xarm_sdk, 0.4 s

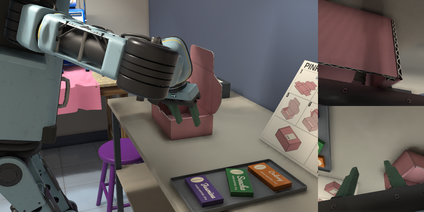R 425 -229 119, 35 9 -93, -52 85 -11, 55. L 512 115 24, 51 -2 -86, 4 100 0, 17. Base. Camera 33 -1086 494, 31 89 -33, 94 -34 -1
right.set_servo_cartesian([425.5, -229.4, 118.6, -173.2, 20.2, -146.3])
right.set_gripper_position(426)
left.set_servo_cartesian([512.0, 115.0, 23.9, 179.7, 30.8, 177.7])
left.set_gripper_position(130)
base.move(0.0, 0.0, 0.0)

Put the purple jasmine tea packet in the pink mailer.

right.set_servo_cartesian([408.2, -316.1, 114.8, -173.5, 10.5, -122.5])
right.set_gripper_position(557)
left.set_servo_cartesian([512.7, 115.0, 15.4, 179.5, 31.8, 177.7])
left.set_gripper_position(123)
base.move(0.0, 0.1, 0.0)
